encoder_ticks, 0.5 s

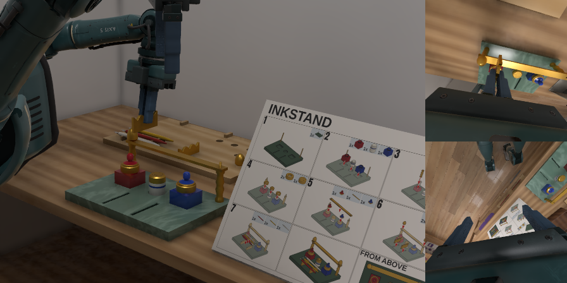R joints 147 33 -105 102 -40 98 -114, 332 -117 401, 0 0 -100, 0 100 0, 110. L joints 56 81 -46 114 -81 105 74, 344 379 160, -13 -10 -99, 65 -76 -1, 6. Torso joints 371. Base. Camera 213 -1132 613, 17 93 -32, 98 -17 3
3722,2422,850,3207,1587,3169,752,110,2689,2972,1529,3346,1127,3248,2887,6,371,0,0,2048

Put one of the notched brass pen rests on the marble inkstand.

3722,2423,850,3209,1587,3167,753,110,2697,2908,1488,3601,1149,3188,3193,0,371,0,0,2048
